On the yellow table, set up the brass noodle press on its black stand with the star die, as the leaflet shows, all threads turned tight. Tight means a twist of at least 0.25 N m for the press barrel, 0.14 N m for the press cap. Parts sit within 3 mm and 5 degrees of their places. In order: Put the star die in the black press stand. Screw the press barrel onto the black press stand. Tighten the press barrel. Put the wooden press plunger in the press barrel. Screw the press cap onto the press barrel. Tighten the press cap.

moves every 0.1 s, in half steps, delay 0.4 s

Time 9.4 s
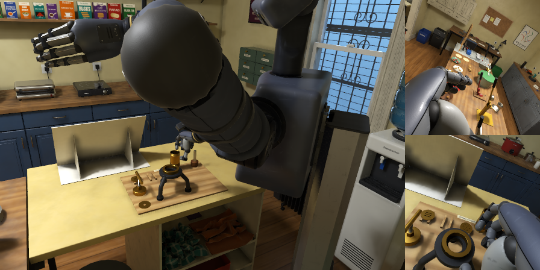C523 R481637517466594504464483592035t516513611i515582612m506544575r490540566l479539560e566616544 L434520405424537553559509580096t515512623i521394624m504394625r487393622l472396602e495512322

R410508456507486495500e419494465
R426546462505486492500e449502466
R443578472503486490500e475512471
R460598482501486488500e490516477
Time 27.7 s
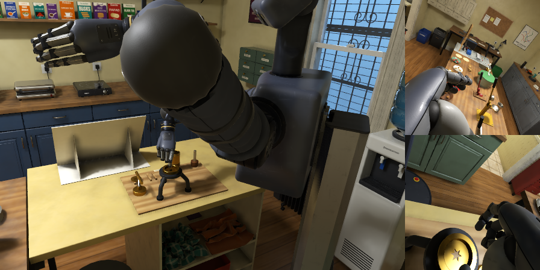C523 R472653527500600500504500400036t515512612i515582613m506544574r490540566l478539559e544591555 L433520405424537553559509580096t515512623i521394624m504394625r487393622l472396602e495512322

Rt500484511i505518511m499523542
Rt500481507i507515506m500555543
Rt500486502i506511501m501552526
Rt501493500m501535508
Rt500497500i502502500m501516500
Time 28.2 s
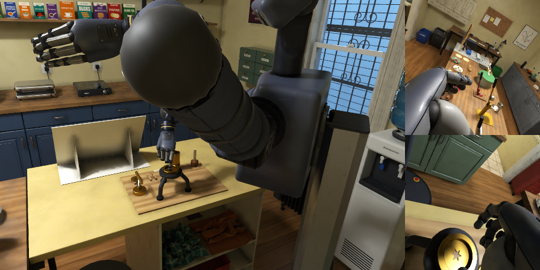C523 R472653527500600500504500400047t516506619i516591621m505544589r490540566l478539559e544591555 L433520405424537553559509580096t515512623i521394624m504394625r487393622l472396602e495512322

Ri501500500
hold
R500498500t499508501i500496501m500496500
R502490504504506502500t499516501i500488501m500488500
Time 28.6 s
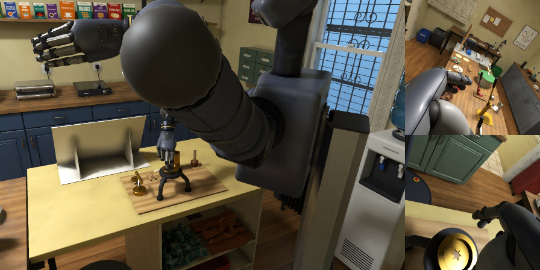C523 R472653527500600500504500400096t516489623i523606624m506601626r490540566l478539559e544591555 L433520405424537553559509580096t515512623i521394624m504394625r487393622l472396602e495512322

R503482510505512509500t500515501i500486501m500488500
R504480523507520513500t500511500i500489500m500488500e544482523
R504484535508528517500i500496500m500495500e554480526
R505490545508532519500i500496500m500495500
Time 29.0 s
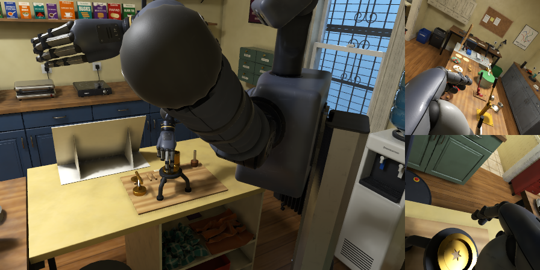C523 R472653527500600500504500400095t515493624i524603625m506603625r490540566l478539559e544591555 L433520405424537553559509580096t515512623i521394624m504394625r487393622l472396602e495512322

R507496551506532519500t500504500i500499500m500499500l501500500
R506502555504534517500t500508500i500498500m500497500r500500498l501500498
R504506557502534516500t500501500i500500499m500499500r500500501l501500500
R502512557499534514500t500497500i500498500m500498500r500500501l500500501
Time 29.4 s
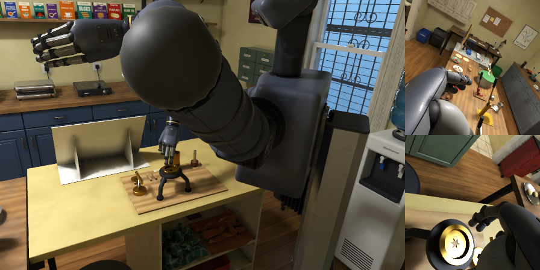C523 R472649533490599507486505401068t515507624i524590626m506590625r490540566l478539559e552588559 L433520405424537553559509580096t515512623i521394624m504394625r487393622l472396602e495512322

R502512559497536510500
R504514561493538505500
R502514561490538503500
R502516559488536499500
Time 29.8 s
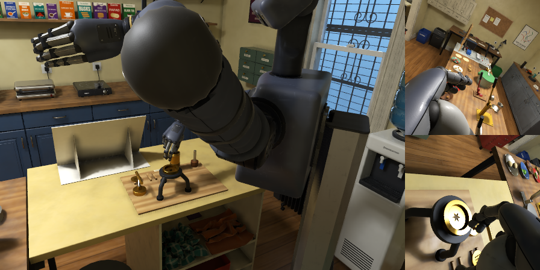C523 R473650545480597513461504408061t515511624i524587625m506587625r490540566l479539559e565586562 L433520405424537553559509580096t515512623i521394624m504394625r487393622l472396602e495512322

R500514556487534495500
R498516552487532489500
R498516552487532487500
R499514548487532487500e476498499
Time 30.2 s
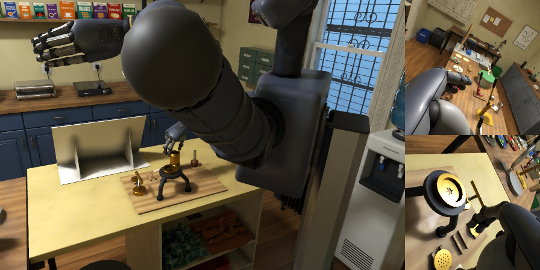C523 R473653558481597513437498422063t515508624i524586626m506586625r490540566l479539560e570587562 L433520405424537553559509580096t515512623i521394624m504394625r487393622l472396602e495512322

R499514544487530487500e474496499
R498510534491522489500
R500508522495514491500
R501502512
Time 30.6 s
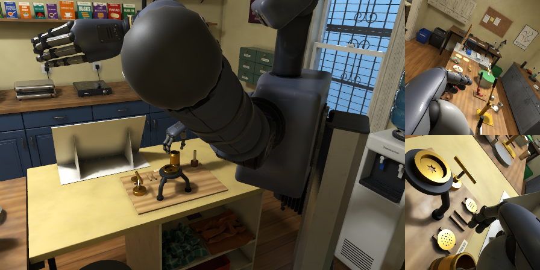C523 R473657569491599506420497441063t515508624i524586626m506586625r490540566l479539560e568588562 L433520405424537553559509580096t515512623i521394624m504394625r487393622l472396602e495512322

R500500502498502498500
R500500500
hold
R500502500
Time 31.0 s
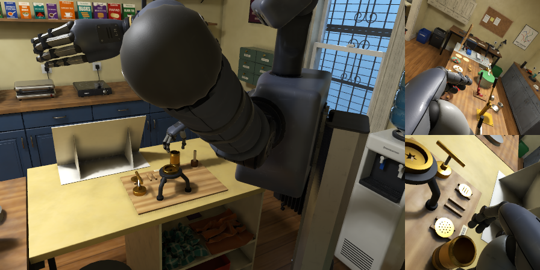C523 R473659576500600500412500453063t515508624i524586626m506586625r490540566l479539560e563588561 L433520405424537553559509580096t515512623i521394624m504394625r487393622l472396602e495512322

R496516502
R494530501
R496534502
R498532502
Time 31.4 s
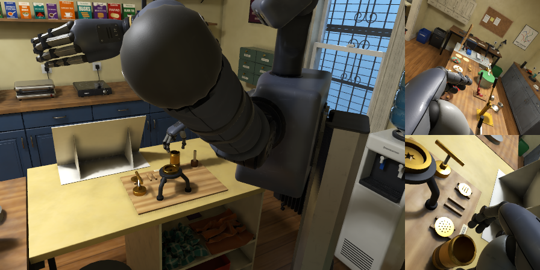C523 R473659576500600500411500454063t515508624i524586626m506586625r490540566l479539560e563588561 L433520405424537553559509580096t515512623i521394624m504394625r487393622l472396602e495512322

R500526502
R500520498
R502510500
hold
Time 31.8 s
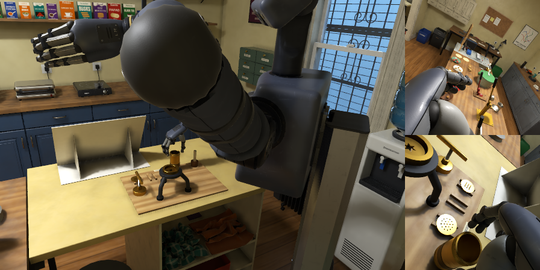C523 R472665576500600499412500453063t515508624i524586626m506586625r490540566l479539560e560591560 L433520405424537553559509580096t515512623i521394624m504394625r487393622l472396602e495512322

hold
Rt500504500i500497500m500496500
Rt500512500i500489500m500488500
Ri500489500m500488500
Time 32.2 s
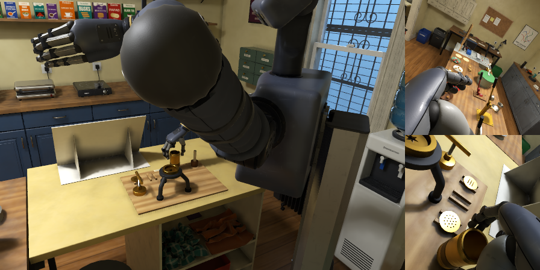C523 R472668576500600500412500453063t515508624i524586626m506586625r490540566l479539560e558593558 L433520405424537553559509580096t515512623i521394624m504394625r487393622l472396602e495512322

Rt500511500i500488500m500489500
Rt500504499i500499499m500498499
Rt501515497i499495498m500494497r500500497l500500498
Rt502525494i499490498m500489496
Rt502527493i499488498m500488496r500500497l501500497
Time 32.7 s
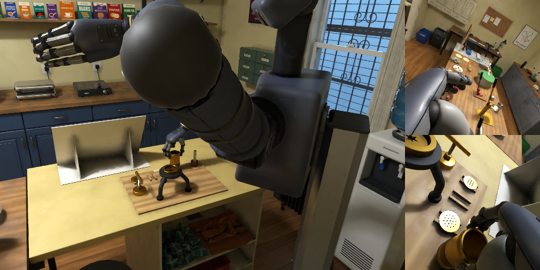C523 R472668576500600500412500453046t515517625i524577626m506577626r490540566l479539560e559593558 L433520405424537553559509580096t515512623i521394624m504394625r487393622l472396602e495512322

Rt502528493i499485498m500485496r500500497
Rm499484496l501501497
Ri498485497r500500497
Rt502529492i498486497r500500497l500500498
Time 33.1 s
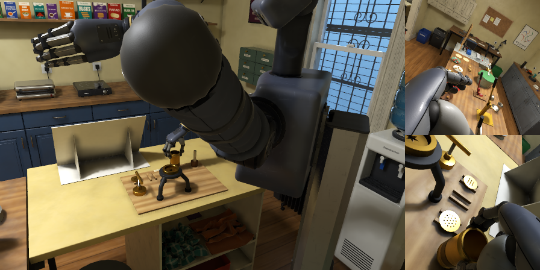C523 R473668577500600500411500453042t515519624i524576625m506576625r490540564l479539558e559593558 L433520405424537553559509580096t515512623i521394624m504394625r487393622l472396602e495512322

Rm500486496l500500498
R500496500t503529492r499501497l500500498
R500482500502494500500
R500466498502488500500l500501498
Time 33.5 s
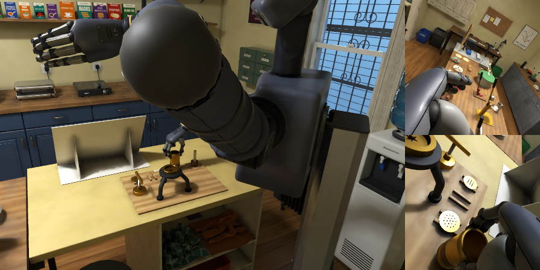C523 R472668576500600500411500453041t515518624i524575625m506575625r491540560l479540555e559593558 L433520405424537553559509580096t515512623i521394624m504394625r487393622l472396602e495512322

R500454496500478500500
R501450494500468500500r500501499l500501499
R499448490500464500500
R499450488498462500500
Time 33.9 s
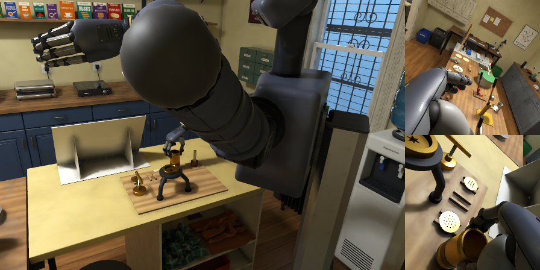C523 R472666576500600500413500451041t515519624i524575625m506575625r490541557l479540552e559593558 L433520405424537553559509580096t515512623i521394624m504394625r487393622l472396602e495512322

R500452484498462500500r500502499l500501500
R498452480500462500500
R499454474500462500500e480478502
R501458472500462500500e475478503
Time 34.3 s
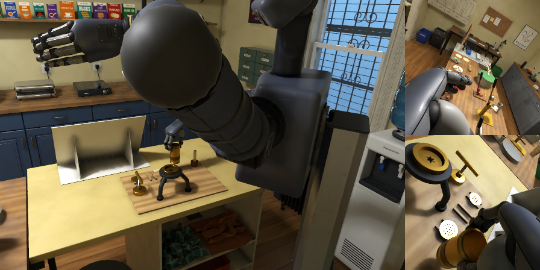C523 R473656575500600501427500432041t515519624i524575625m506575625r490542556l478541551e556589560 L433520405424537553559509580096t515512623i521394624m504394625r487393622l472396602e495512322

R501462468500462500500
R500466464500462498500
R498470460500462498500
R499472458498462500500
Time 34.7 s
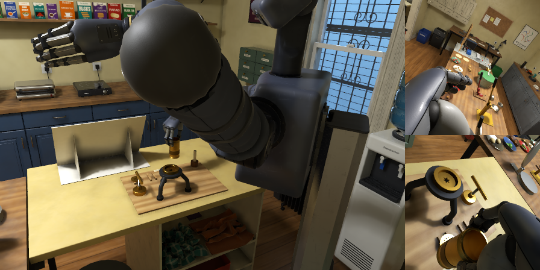C523 R472647570500600500449500414041t515519624i524575625m506575625r490543556l478542551e551585560 L433520405424537553559509580096t515512623i521394624m504394625r487393622l472396602e495512322

R501474456498464500500
R501478454500464500500
R501482454500462500500
R499484454500462498500
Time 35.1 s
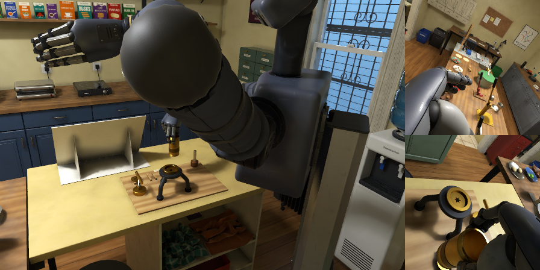C523 R472640563500600500476500403041t515519624i524575625m506575625r490543556l478542551e547582559 L433520405424537553559509580096t515512623i521394624m504394625r487393622l472396602e495512322

R499488452500462498500
R499490452500462500500e477494491
R499492452500462500500e477494491
R501494452500462500500e475498489
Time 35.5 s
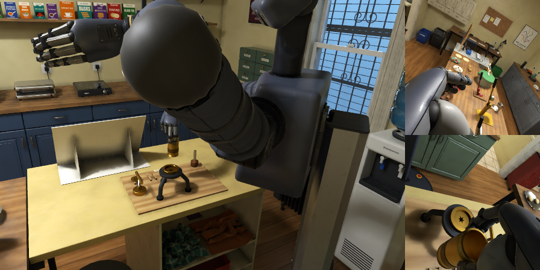C523 R473636553500600500504500400041t515519624i524575625m506575625r490543556l478542551e543582558 L433520405424537553559509580096t515512623i521394624m504394625r487393622l472396602e495512322

R501498452500462500500e475502487
R501500452500464500500e473500487
R499504454498464500500
R501506458498466498500
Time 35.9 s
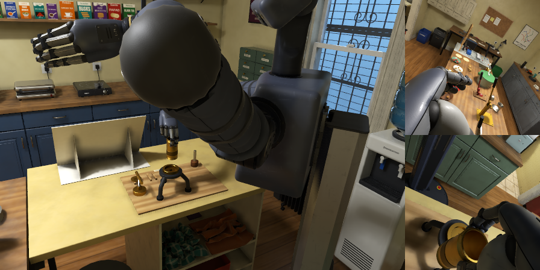C523 R472635542500600500533501405041t515519624i524575625m506575625r490543556l478542551e538581556 L433520405424537553559509580096t515512623i521394624m504394625r487393622l472396602e495512322

R499506468500474498500
R500506480500482500500
R501504490
R502500496500498500500
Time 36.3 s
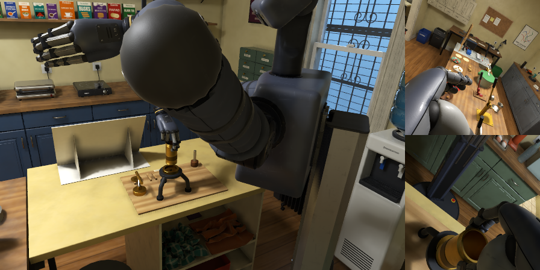C523 R472636532500600500557500418041t515519624i524575625m506575625r490543556l478542551e533581553 L433520405424537553559509580096t515512623i521394624m504394625r487393622l472396602e495512322

hold
hold
R500506500
R498514502
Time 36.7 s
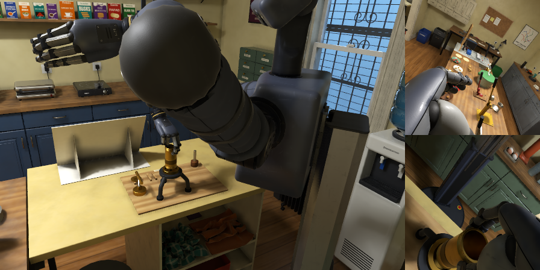C523 R472638529500600500566500425041t515519624i524575625m506575625r490543556l478542551e530583551 L433520405424537553559509580096t515512623i521394624m504394625r487393622l472396602e495512322

R500514502
R500510500
hold
hold
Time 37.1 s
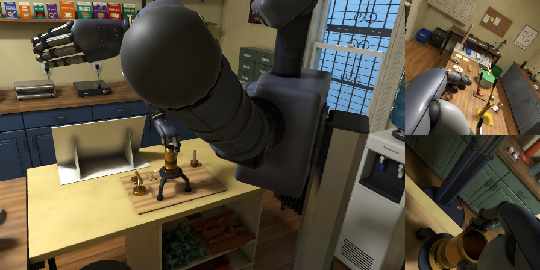C523 R472639529500600500566500425041t515519624i524575625m506575625r490543556l478542551e530583550 L433520405424537553559509580096t515512623i521394624m504394625r487393622l472396602e495512322

hold
hold
R500498500500522500500
R500498500500548500500
R502500500500576502500
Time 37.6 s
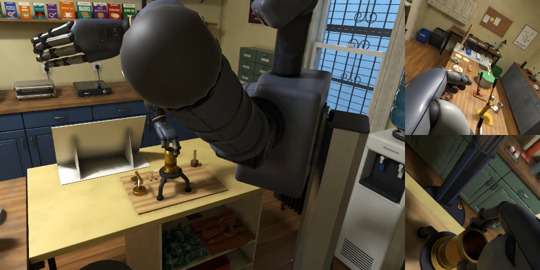C523 R472641529500600500566500425041t515519624i524575625m506575625r490543556l478542551e529584550 L433520405424537553559509580096t515512623i521394624m504394625r487393622l472396602e495512322

R502500500500598502500e582508539
R500500500500608500500
R500500500500610500500
R500500500500610502500
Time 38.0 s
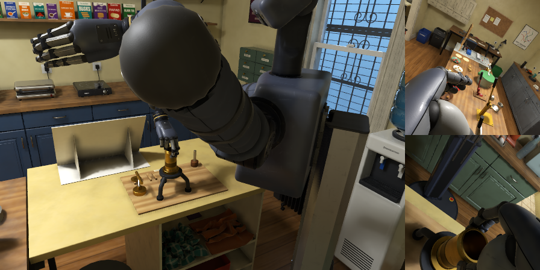C523 R472641529500600500546500411041t515519624i524575625m506575625r490543556l478542551e533585551 L433520405424537553559509580096t515512623i521394624m504394625r487393622l472396602e495512322

R500500500500608502500e590484524
R500498500500598500500
R500500500500588500500
R500500500500582500500e540502502
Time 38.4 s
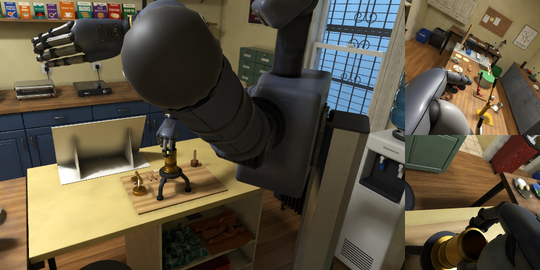C523 R472641529500600501468501405041t515519624i524575625m506575625r490543556l478542551e551587559 L434520405424537553559509580096t515512623i521394624m504394625r487393622l472396602e495512322

R500500498500578500500
R500500498500578500500
R500500498500582500500
R500500500500590500500
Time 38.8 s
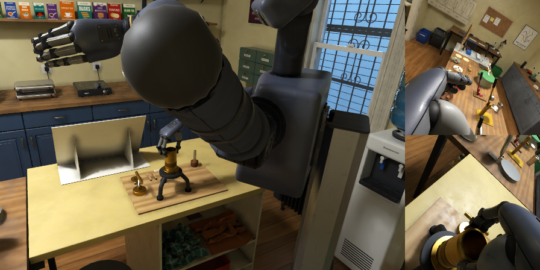C523 R472641529501600501414501449041t515519624i524575625m506575625r490543556l478542551e567583563 L433520405424537553559509580096t515512623i521394624m504394625r487393622l472396602e495512322

R498500500500598500500
R498500500502604500500
R498498500502608498500e424556462
R498498500500610498500
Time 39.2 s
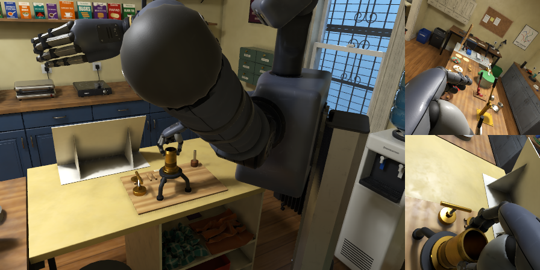C523 R473641529500600500400500506041t514519624i524575625m506575625r490543556l478542551e570587562 L433520405424537553559509580096t515512623i521394624m504394625r487393622l472396602e495512322

R498498500500604498500
R500498500502580498500
R500498500502558498500e447510472
R498498498500548498500i497486497m501485495e441454508
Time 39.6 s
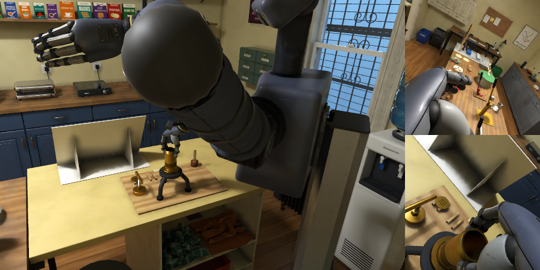C523 R472641529499600499433500574041t514519624i524574625m506575625r490543556l478542551e560598556 L434520405424537553559509580096t515512623i521394624m504394625r487393622l472396602e495512322

R498500498500546496500e433412527
R500498500500548496500e435406521
R500498500498550498500e443420508
R500500500498542498500t503515497i499493499m500492498e458446499
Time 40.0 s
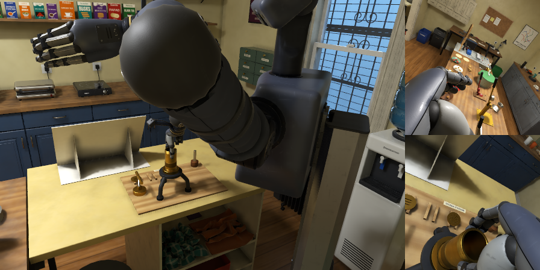C523 R472641529498600500482500598041t513519624i524575625m506575625r490543556l478542551e547605547 L433520405424537553559509580096t515512623i521394624m504394625r487393622l472396602e495512322

R500500500500524496500t499500500i501500500m500499500
R500500500500496496500t500498500i500501500m500501500e491476505
R500500500498468498500t500498500i499503500m500502500e506460519
R500500500498438498500t501497500i499504500m500503500
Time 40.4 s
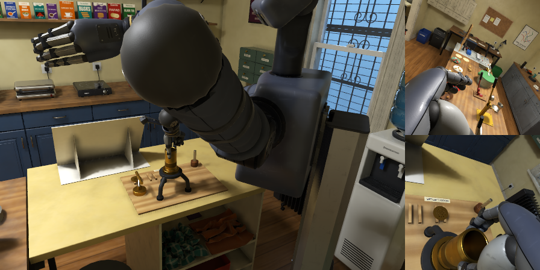C523 R472641529498600500517500599042t513519624i523575625m507575625r490543556l478542551e534588551 L433520405424537553559509580096t515512623i521394624m504394625r487393622l472396602e495512322

R502500500500412498500t501494500i500506500m500506500r500499502l500499501e548462537
R504500500500396500500t501495500i500503500m500504500r500496504l501498505
R504498500500392500500t501498500m500501500r500499505l500499503
R502500502500390500500r500499503l501499505
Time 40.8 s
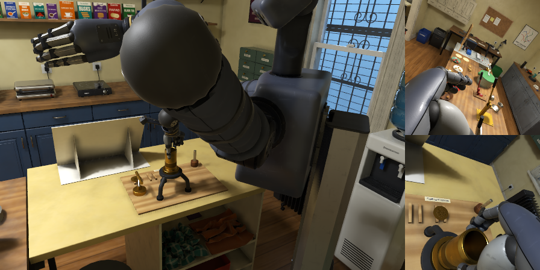C523 R472641529499600500506500600047t513516624i523577625m507578626r490543556l478542551e532581552 L433520405424537553559509580096t515512623i521394624m504394625r487393622l472396602e495512322

R502500502500390500500t501501500r500501504l501499504
R502500500498396500500
R500498500498404500500r500500503l500499502
R500498502498412502500e537462510
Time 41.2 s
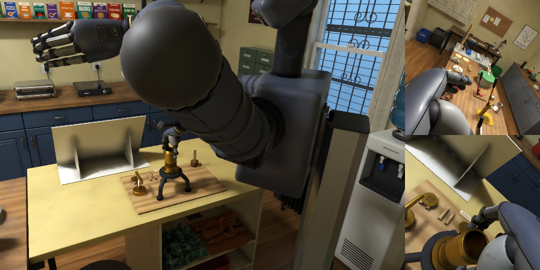C523 R472641529500600500435500576056t514511624i523581625m507582626r490541560l478541555e545574561 L433520405424537553559509580096t515512623i521394624m504394625r487393622l472396602e495512322

R500500502498426502500r500500502l500500501
R498498504500440502500r500500502
R498498502500448500500r500499501
R498500502498448500500
